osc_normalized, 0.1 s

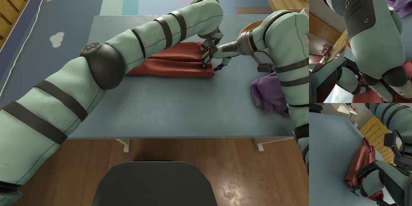R 530 -206 802, 6 4 -100, 25 97 5, 24, tips 13 20 105, 18 57 105, 4 57 105. L 619 -202 801, 10 8 -99, -55 83 1, 27, tips 12 -19 104, 18 -60 105, 3 -58 105. Base. Head 0 50. Camera 211 -2 1212, 40 0 -92, 0 -100 0

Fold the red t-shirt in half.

[0.003, 0.005, -0.006, 0.000, 0.000, 0.000, 0.60, 0.000, 0.007, 0.000, 0.000, -0.010, 0.000, 0.000, -0.010, 0.000, -0.003, 0.005, -0.003, 0.000, 0.000, 0.000, 0.50, 0.000, -0.007, 0.000, 0.000, 0.008, 0.000, 0.000, 0.009, 0.000, 0.000, 0.000, 0.000, 0.000, 0.000]
